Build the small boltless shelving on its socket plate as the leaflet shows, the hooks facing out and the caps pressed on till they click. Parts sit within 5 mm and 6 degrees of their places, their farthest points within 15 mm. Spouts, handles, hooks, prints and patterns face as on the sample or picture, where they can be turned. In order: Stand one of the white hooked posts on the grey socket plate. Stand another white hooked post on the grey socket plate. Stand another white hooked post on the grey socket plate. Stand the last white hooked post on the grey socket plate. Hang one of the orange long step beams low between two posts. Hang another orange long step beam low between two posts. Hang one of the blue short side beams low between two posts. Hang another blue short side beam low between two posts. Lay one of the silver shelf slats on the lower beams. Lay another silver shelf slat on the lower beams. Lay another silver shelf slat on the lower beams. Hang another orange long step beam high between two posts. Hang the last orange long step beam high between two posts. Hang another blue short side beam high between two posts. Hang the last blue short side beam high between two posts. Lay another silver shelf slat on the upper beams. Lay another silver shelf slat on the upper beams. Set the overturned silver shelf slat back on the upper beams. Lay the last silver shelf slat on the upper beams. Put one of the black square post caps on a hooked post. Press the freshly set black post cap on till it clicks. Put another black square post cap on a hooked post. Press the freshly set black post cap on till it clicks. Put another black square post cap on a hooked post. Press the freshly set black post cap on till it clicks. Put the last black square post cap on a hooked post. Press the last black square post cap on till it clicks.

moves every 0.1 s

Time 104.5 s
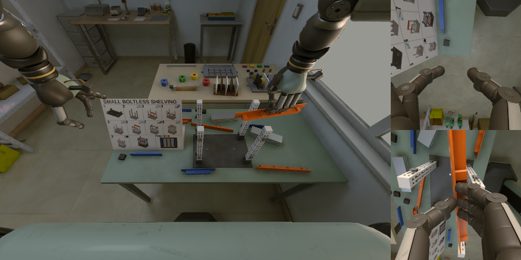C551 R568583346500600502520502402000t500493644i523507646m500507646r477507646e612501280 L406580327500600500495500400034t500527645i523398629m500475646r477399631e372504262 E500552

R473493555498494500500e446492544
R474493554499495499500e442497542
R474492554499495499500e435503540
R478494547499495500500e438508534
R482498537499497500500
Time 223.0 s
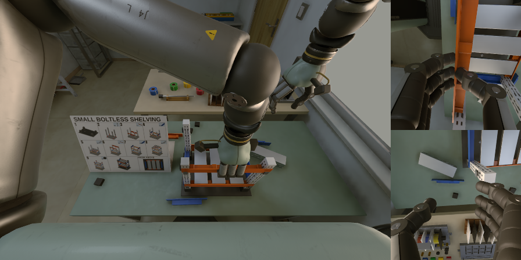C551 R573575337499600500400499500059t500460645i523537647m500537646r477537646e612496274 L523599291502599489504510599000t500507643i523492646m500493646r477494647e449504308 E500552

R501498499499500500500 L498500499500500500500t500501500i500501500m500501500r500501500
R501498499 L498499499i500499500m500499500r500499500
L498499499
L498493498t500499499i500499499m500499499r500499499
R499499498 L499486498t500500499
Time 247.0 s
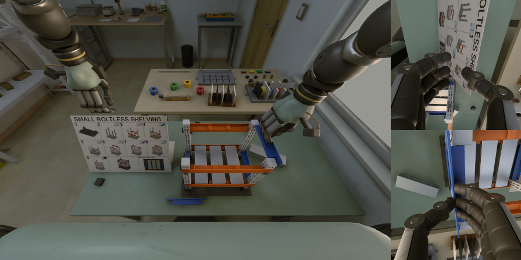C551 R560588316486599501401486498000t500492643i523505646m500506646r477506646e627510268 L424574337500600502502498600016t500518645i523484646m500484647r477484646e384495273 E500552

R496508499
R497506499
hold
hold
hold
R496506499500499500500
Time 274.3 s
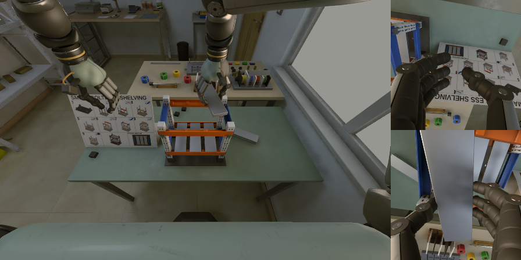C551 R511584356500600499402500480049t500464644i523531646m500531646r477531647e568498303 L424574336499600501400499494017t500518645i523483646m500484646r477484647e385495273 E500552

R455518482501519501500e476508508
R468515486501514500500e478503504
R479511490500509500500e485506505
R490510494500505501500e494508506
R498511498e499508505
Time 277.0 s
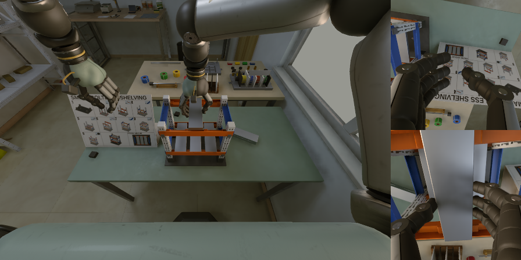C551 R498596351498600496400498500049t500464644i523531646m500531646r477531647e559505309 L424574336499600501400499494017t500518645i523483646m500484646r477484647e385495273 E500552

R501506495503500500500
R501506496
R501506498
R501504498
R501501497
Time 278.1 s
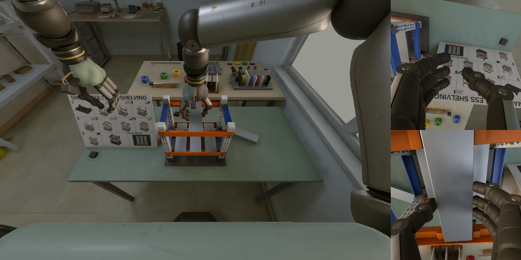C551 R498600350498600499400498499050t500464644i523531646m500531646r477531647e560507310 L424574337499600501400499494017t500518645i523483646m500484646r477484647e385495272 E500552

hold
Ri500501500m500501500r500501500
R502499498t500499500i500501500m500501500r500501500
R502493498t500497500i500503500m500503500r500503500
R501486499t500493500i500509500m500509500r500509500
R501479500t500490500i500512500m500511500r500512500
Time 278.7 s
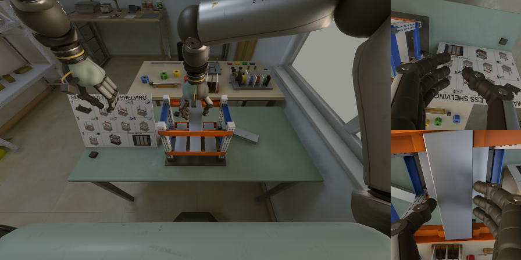C551 R498597350498600499400498499058t500460645i523536647m500536646r477536647e560505309 L423574337499600501400499494017t500518645i523483646m500484646r477484647e385495272 E500552

R503478500501501500500t500489500i500512500m500512500r500513500
R511483502501505500500t500488500i500511500m500511500r500511500
R522489506500511500500t500492500m500508500e512495496
R535490511500519500500t500496500e520497496
R546488515500525500500e525495493
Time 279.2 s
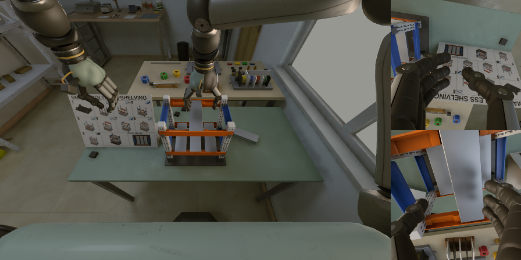C551 R507589353498600500401498516085t500447645i523550647m500550647r477550647e566501306 L424574337499600501400499494017t500518645i523483646m500484646r477484647e385495273 E500552

R554487517500529500500e526493491
R557486518500530500500e526496492
R558486518500531500500e525500494
R557489518500532499500e519500494
R552499516500532499500e515501495
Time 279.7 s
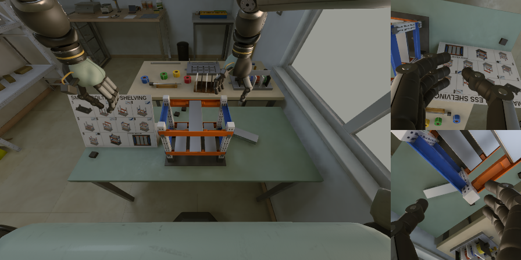C551 R537582364498600500426499567086t500447645i523550647m500551647r477551647e581499301 L423574337499600501400499494017t500518645i523483646m500484646r477484647e385495273 E500552

R547512512500532499500e518509500
R539529507500532499500e522520506
R533543505501532499500e524528509
R528552503501531500500e523534511
R524555501500530500500e522538511
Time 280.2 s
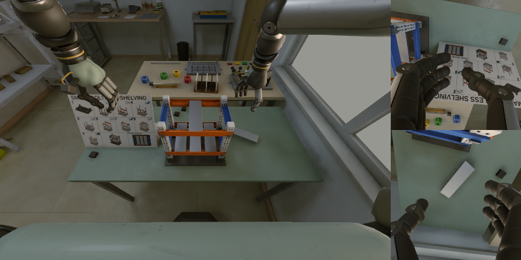C551 R557600369499600501478499598086t500447645i523550647m500551647r477551647e593510303 L423574337499600501400499494017t500518645i523483646m500484646r477484647e385495272 E500552

R522558500500530500500e519540511
R521559501501528500500e514539510
R517559502501525500500e510541510
R514558503500522500500e506545511
R511555504500519500500e501545511
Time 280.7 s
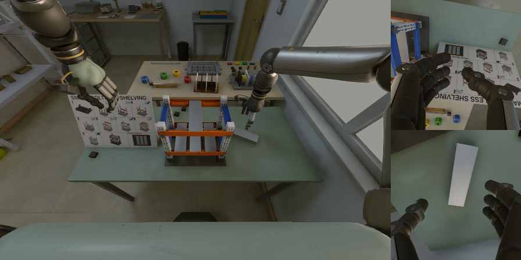C551 R568632370499600500528500596086t500447645i523550647m500551647r477551647e601533308 L423574337499600501400499494017t500518645i523483646m500484646r477484647e384495272 E500552

R509550503501516499500e499538508
R506540502501511499500e498534506
R504529501501507500500e497527504
R502520500e499518503
R501514499
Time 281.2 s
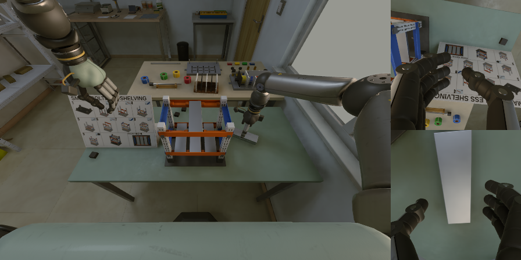C551 R571653372500600500546500589086t500447645i523550647m500551647r477551647e601549311 L423575337499600501400499494017t500518645i523483646m500484646r477484647e384496272 E500552

R499507499
R499502499500500500500
R500500499
hold
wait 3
R499499499
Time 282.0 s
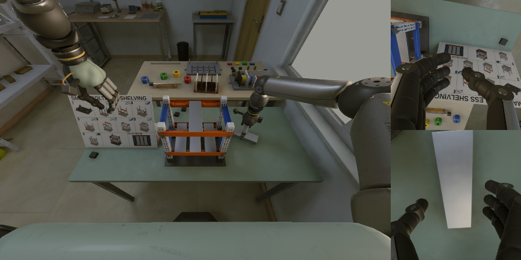C551 R571656372500600500546500589086t500447645i523550647m500551647r477551647e600551311 L423575337499600501400499494017t500518645i523483646m500484646r477484647e384496273 E500552

hold
R499499499
hold
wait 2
R501503499t500506500i500497500m500496500r500497500
R502508500t500510500i500493500m500493500r500494500
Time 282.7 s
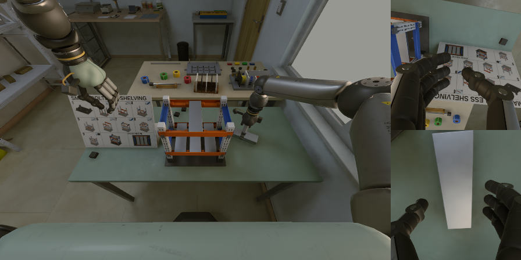C551 R571656372500600500546500589085t500448645i523550647m500550647r477550647e600551311 L423575337499600501400499494017t500518645i523483646m500484646r477484647e384496273 E500552

R502512500t500513500i500490500m500490500r500491500
R501513500i500488500m500489500r500489500
R500511499i500488500m500488500r500489500
R500508499t500504500i500489500m500489500r500488500
R500504499t500504500i500495500m500495500r500495500
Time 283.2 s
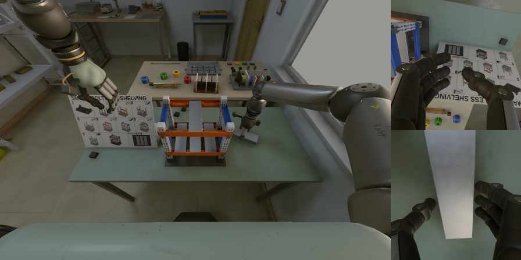C551 R571662372500600500546500589057t500460645i523535647m500535647r477536647e599555312 L423575337499600501400499494017t500518645i523483646m500484646r477484647e384496272 E500552

Rt500504500i500496500m500496500r500495500
R500500499t500505500
Rt500506499i500497499m500497499r500496499
Rt500521496i500489498m500490498r500489498
Rt500534489i500482496m500482496r500482496
R500497499t500537486i500480495m500480495r500480495
R500493499t500535487i500480495m500480495r500480495
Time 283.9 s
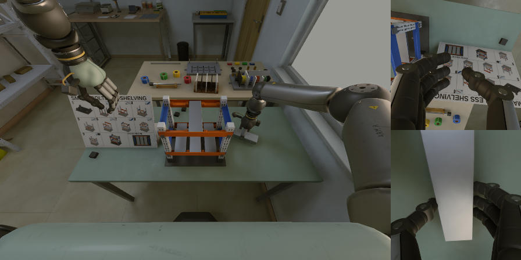C551 R571663372500600500546500589048t500465644i523531646m500531646r477531647e599555312 L423575337499600501400499494017t500518645i523483646m500484646r477484647e384496272 E500552

R500486499t500532489i500481495m500482496r500481495
R500480498t500529491i500482496m500483496r500483496
R501481499t500527492i500483497m500484497
R501486499t500526493i500484497r500484497
R500492499t500525493m500485497r500485497
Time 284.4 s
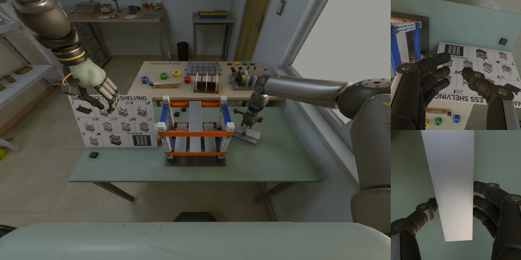C551 R571655372500600501546499589049t500465645i523531647m500532647r477532647e601551311 L423574337499600501400499494017t500518645i523483646m500484646r477484647e384496273 E500552

Ri500485497
R500498499t500524494m500486497r500486497
Rt500523494i500486497
hold
Rm500487497
R500498499
R500493497
R500484496500498500500e501489499
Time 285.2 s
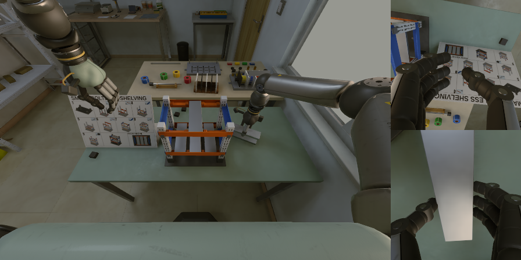C551 R571653372500600500546500589049t500465645i523531647m500532646r477532647e601550311 L423575337499600501400499494017t500518645i523483646m500484646r477484647e384496272 E500552

R500470493500494500500e507482495
R500457490500491500500e509475492
R500446487500489501500e510468489
R500439486500488500500e509465487
R499437485500488500500e504460487
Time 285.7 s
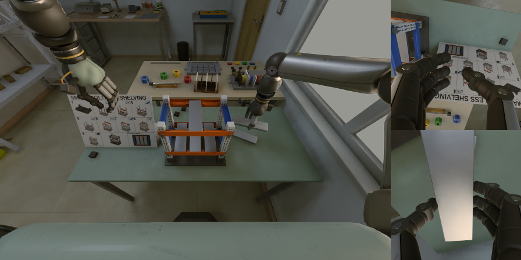C551 R571629367500600501530499595049t500465645i523531647m500532646r477532647e607535305 L423574337499600501400499494017t500518645i523483646m500484646r477484647e384495272 E500552

R498436486499487500500e499454485
R496438486499486500500e494456486
R491441487500485500500e490457486
R481447487500482500500e483459489
R469454488499478500500e475462493
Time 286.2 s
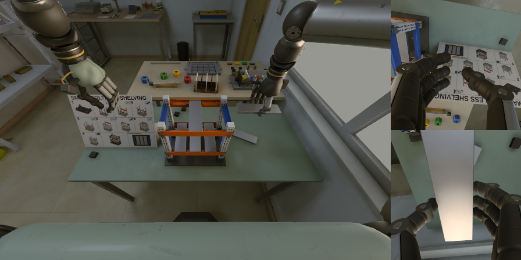C551 R566597360499600502502498600049t500465645i523531647m500532646r477532647e605511296 L423574337499600501400499494017t500518645i523483646m500484646r477484647e384495273 E500552

R457461489499473500500e468467498
R449467490500471500500e465474502 L499500499500500499500
R445472491500470500500e463480505
R443478491499469500500e461484507
R441488492499469500500e459489509 L501499499
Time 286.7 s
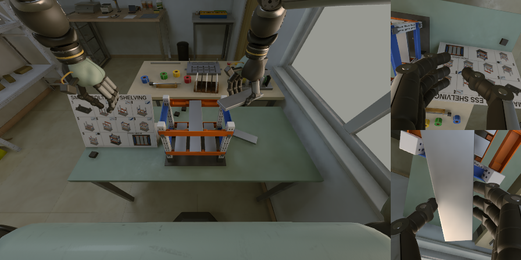C551 R539580355499600500449499586049t500465645i523531647m500532646r477532647e587496296 L423574337500600501400500494017t500518645i523483646m500484646r477484647e384495272 E500552

R440498493500469500500e458494511
R440506494500469501500e456499512
R439512495500470501500e454503513
R439513496500470501500e452508514
R439513495500470501500
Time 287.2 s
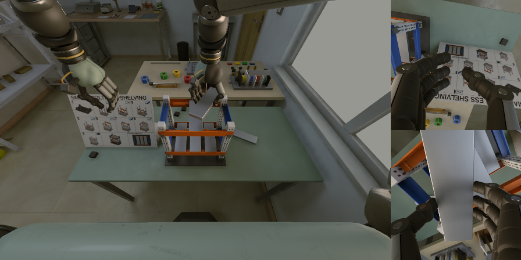C551 R506583352499600499410500544049t500465645i523531647m500532646r477532647e563496302 L423574337500600501400500494017t500518645i523483646m500484646r477484647e385495273 E500552

R442513495500471501500
R449511496500474501500
R462509497501480500500
R475508497501487500500
R488509498500494501500
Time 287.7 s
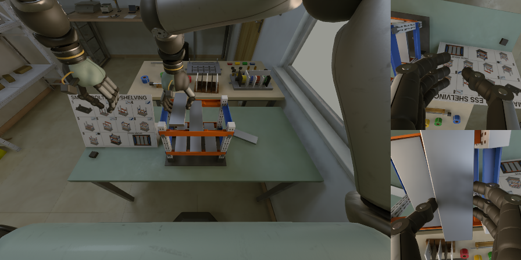C551 R481590350500600499400500502049t500465645i523531647m500532646r477532647e541500304 L424574337500600501400500494017t500518645i523483646m500484646r477484647e385495273 E500552

R498510499500498501500
R502507499
hold
hold
R500499499
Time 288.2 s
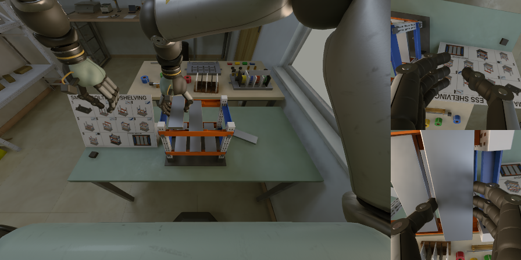C551 R479593350499600499400499500049t500465645i523531647m500532646r477532647e540502305 L424574337500600501400500494017t500518645i523483646m500484646r477484647e385495272 E500552

hold
hold
hold
hold
R502499498
R503499498
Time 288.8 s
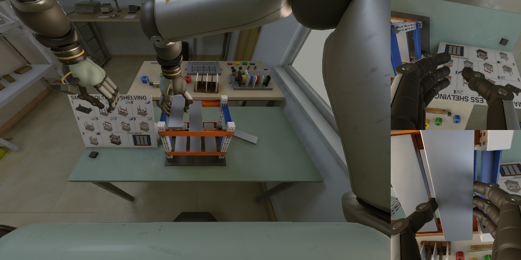C551 R479593350499600499400499500049t500465645i523531647m500532646r477532647e540502305 L424574337500600501400500494017t500518645i523483646m500484646r477484647e385495273 E500552

hold
hold
hold
R501500497499499501500
R502501496
R502502497497499501500
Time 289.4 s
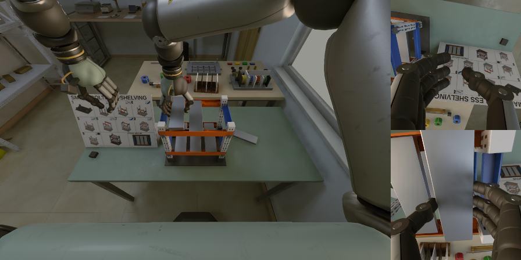C551 R480594350498600498400498499049t500465645i523531647m500532646r477532647e542502305 L424574337500600501400500494017t500518645i523483646m500484646r477484647e385495273 E500552

R501503499496500501500
R501503503497500500500
R501502505
R501503502502500500500
R502505499504500500500
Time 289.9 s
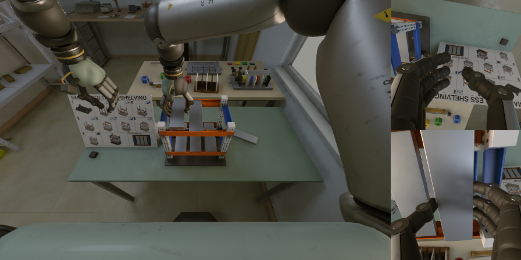C551 R480596351498600495400498499049t500465645i523531647m500532646r477532647e540505306 L424574337500600501400500494017t500518645i523483646m500484646r477484647e385495272 E500552

R502506496504500500500
R501506495503500501500e502500501
R501506496
R501506498501500500500
R501504498
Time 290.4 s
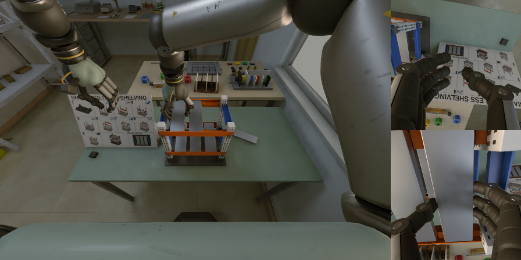C551 R480600350498600500400498499049t500465645i523531647m500532646r477532647e542505307 L424574337500600501400500494017t500518645i523483646m500484646r477484647e385495273 E500552

R501501497
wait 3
Rt500511498i500493499m500493499r500493499
Rt500501500i500499500m500499500r500499500
Rt500499500i500501500m500501500r500501500
hold
Rt500499500i500501500m500501500r500501500
Ri500501500m500501500r500501500
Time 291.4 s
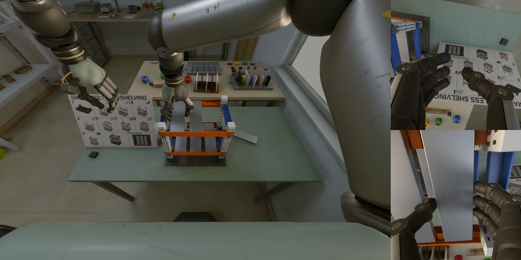C551 R480600350498600500400498499053t500463645i523533647m500533647r477533647e542505307 L424574337500600501400500494017t500518645i523483646m500484646r477484647e385495272 E500552

Rt500496500i500504500m500504500r500504500
Rt500495500i500504500m500504500r500504500
Ri500503500m500503500r500503500
Rt500495500i500501500m500501500r500501500
Rt500494500
R502500499
Rt500494500
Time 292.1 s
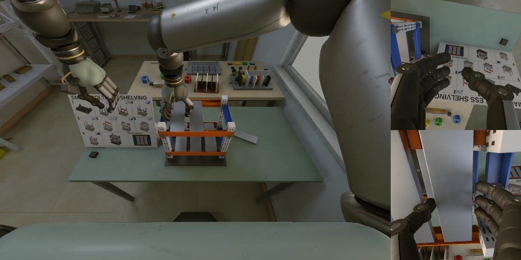C551 R479600350498600500400498498058t500461644i523537647m500537647r477537647e542505307 L424574337500600501400500494017t500518645i523483646m500484646r477484647e385495273 E500552

Rt500494500
Rt500494500
hold
Rt500494500
R503496499t500490500i500504500m500504500r500504500
R504490498t500485500i500508500m500508500r500508500
R504483498t500480500i500511500m500511500r500511500
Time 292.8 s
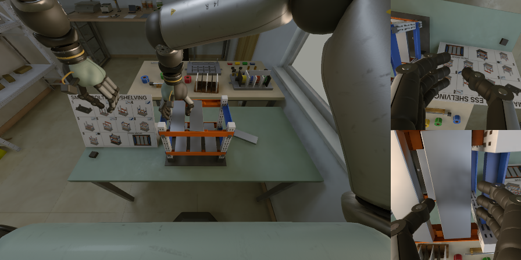C551 R479597350498600500400498498066t500457645i523541647m500541647r477541647e542504306 L424574337500600501400500494017t500518645i523483646m500484646r477484647e385495272 E500552

R505478499t500476499i500512500m500511500r500511500
R511479500500498500500t500477498m500508500
R520486502500495500500t500480497
R534491506500490500500t500482497
R550493510499485500500t500486498e529488495
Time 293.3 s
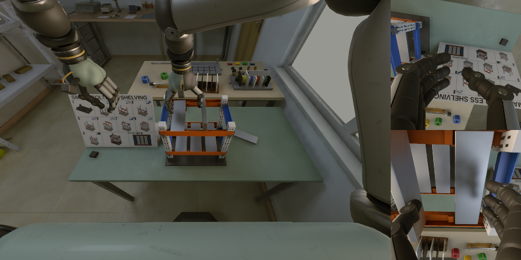C551 R490589352498600500401498487098t500435643i523551647m500551647r477550647e548499304 L424574337500600501400500494017t500518645i523483646m500484646r477484647e385495273 E500552

R556487512499481500500t500505501e532484490
R559485511500479500500t500512502
R560487510500478500500t500513502e536494494
R562490511500477500500e540505500
R563496512500476500500e539510503
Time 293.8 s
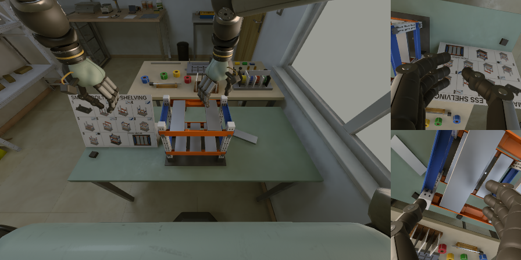C551 R522583359498600499415498448087t500446645i523551647m500551647r477550647e568494300 L423574337500600501400500494017t500518645i523483646m500484646r477484647e385496273 E500552

R564500513500476499500t500502500e535510501
R560506512500477499500e528508499
R556512511500478499500e527512501
R546522509501482499500e523517505
R538536508501487499500e522526511
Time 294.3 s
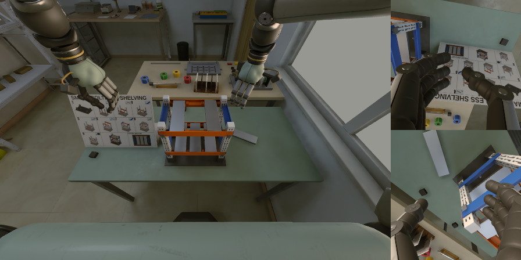C551 R551591366500600499440499420086t500447645i523551647m500551647r477550647e585500300 L423574337500600501400500494017t500518645i523483646m500484646r477484647e384495273 E500552

R529548507500491499500e521536516
R523556508500494500500e518541518
R519560507500496500500e515544517
R517560506501496500500e512546516
R517559506501496500500e509546514
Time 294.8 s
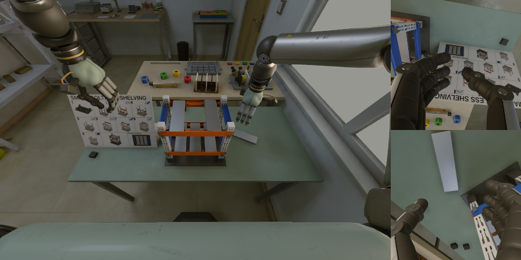C551 R563623370500600499449499414086t500447645i523551647m500551647r477550647e595522308 L423574337500600501400500494017t500518645i523483646m500484646r477484647e384495272 E500552

R518558506501497500500e507547512
R518557506501497500500e503543510
R516553506501496500500e500540508
R513544505e499536506
R509534502501498500500
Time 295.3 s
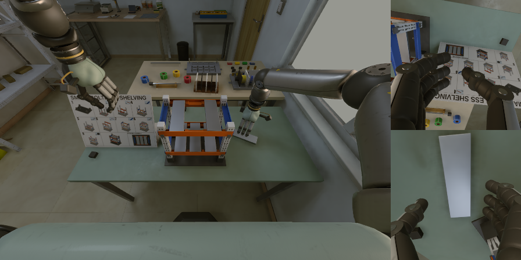C551 R571651373500600499454499411086t500447645i523551647m500551647r477550647e598544312 L423574337500600501400500494017t500518645i523483646m500484646r477484647e384496272 E500552

R505525500
R502517500
R501510500500500500500
R500505499
hold
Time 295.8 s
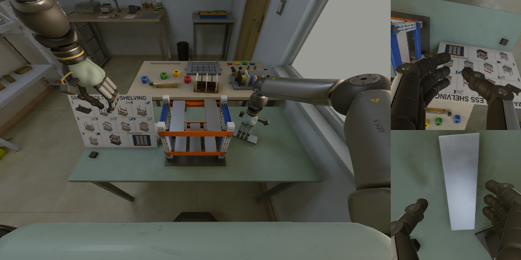C551 R572659374500600499455499411086t500447645i523551647m500551647r477550647e596550313 L423574337500600501400500494017t500518645i523483646m500484646r477484647e384496272 E500552

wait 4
R499499499
R498499499
hold
hold
hold
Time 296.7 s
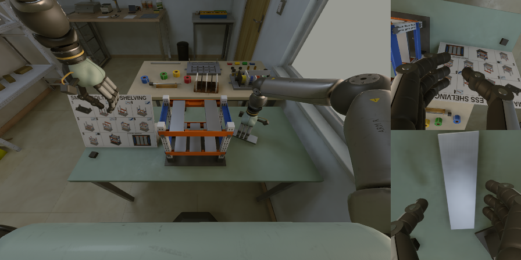C551 R572659374500600499455499411086t500447645i523551647m500551647r477550647e596550313 L423574337500600501400500494017t500518645i523483646m500484646r477484647e384496272 E500552

L506500499t500504500i500496500m500496500r500496500
L515501500500500501500t500507500i500493500m500492500r500492500
L528502502t500510500i500490500m500489500r500489500
R501499499 L540504503500500501500t500512500i500488500m500488500r500488500
L551505504500501502500t500513500i500488500m500488500r500488500
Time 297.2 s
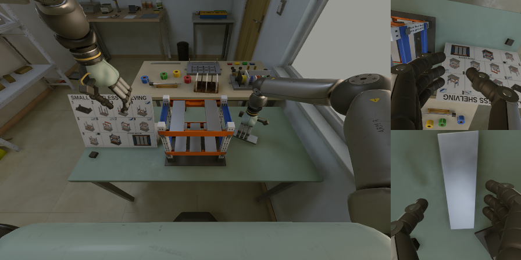C551 R572659374500600499455500411086t500447645i523551647m500551647r477550647e596550313 L435575338498600501400499494035t500526645i523475646m500474646r477474647e390494278 E500552

L558506505t500513500i500488500m500488500r500488500e539492528
L562507505500501501500t500513500i500488500m500488500r500488500e544494528
L561507504500500501500t500513500i500488500m500488500r500488500e546497528
L560506505501500501500t500513500i500488500m500488500r500488500e549500526
L560506505501501501500t500512500i500488500m500489500r500489500e552502524
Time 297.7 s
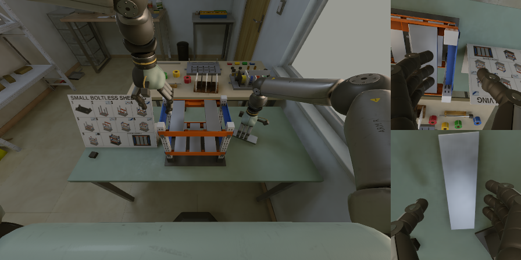C551 R572658374500600499455499411086t500447645i523551647m500551647r477550647e596550313 L467579341495600501400495495069t500544645i523457646m500457647r477457647e414491292 E500552

L561507504500501502500t500509500m500492500e556505522
L561507505e559507519
L561507505500501501500e559509514
L560507505501501501500e561511509
L554506504501501501500
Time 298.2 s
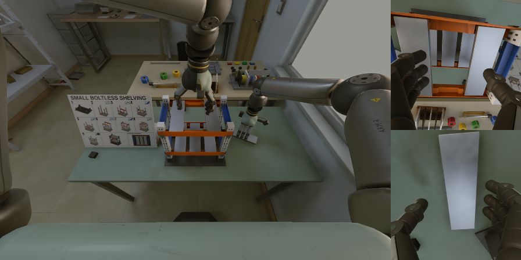C551 R572659374500600499455499411086t500447645i523551647m500551647r477550647e596550313 L501584344491600501400491497085t500552645i523449646m500449647r477450647e446494300 E500552

L546506503
L533507502500500500500
L519509502501500500500
L508511500
L501511499
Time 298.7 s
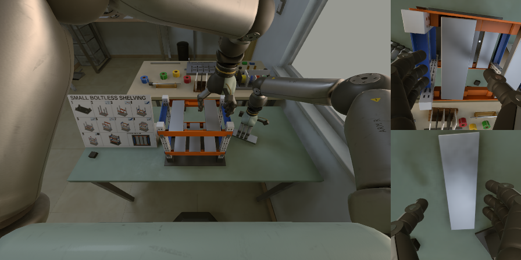C551 R571658374500600499455499411086t500447645i523551647m500551647r477550647e595549313 L517588346490599501401490497086t500552645i523449646m500449647r477450647e463500301 E500552

L499507499500500500500
hold
L499500498
hold
hold
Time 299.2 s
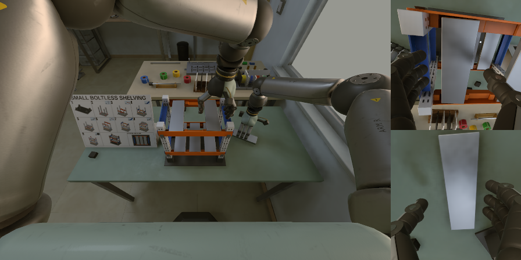C551 R571658374500600499455499411086t500447645i523551647m500551647r477550647e596549313 L517591346489599501401490497086t500552645i523449646m500449647r477450647e463501302 E500552

hold
hold
hold
L497499499
hold
hold
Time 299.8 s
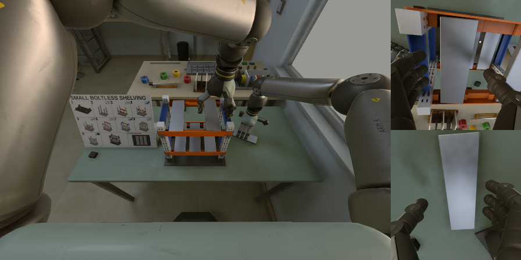C551 R571658374500600499455499411086t500447645i523551647m500551647r477550647e596550313 L517591346490599501401490497086t500552645i523449646m500449647r477450647e463501302 E500552

hold
L500503498t500497500i500502500m500502500r500501500
L500508497t500493500i500506500m500505500r500504500
L499512498500501499500t500490500i500509500m500509500r500508500
L497512499t500489500i500511500m500511500r500511500
